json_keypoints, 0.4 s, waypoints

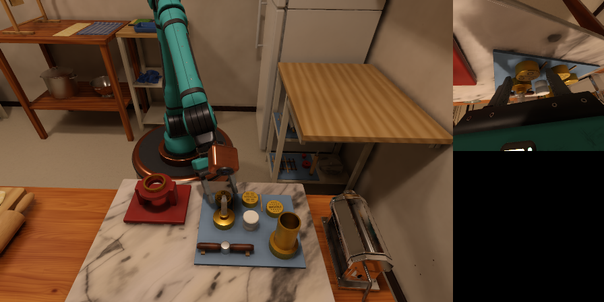R 704 186 61, 54 25 -80, -42 91 0, 69. Camera 1192 154 628, -77 7 -64, 8 100 1
{"arm": {"points": [638.2, 156.6, 156.6, 722.1, 146.2, 60.6, 685.1, 226.8, 60.5]}}

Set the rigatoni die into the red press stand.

{"arm": {"points": [638.6, 156.9, 156.0, 714.2, 164.8, 60.0, 693.9, 209.0, 60.0]}}
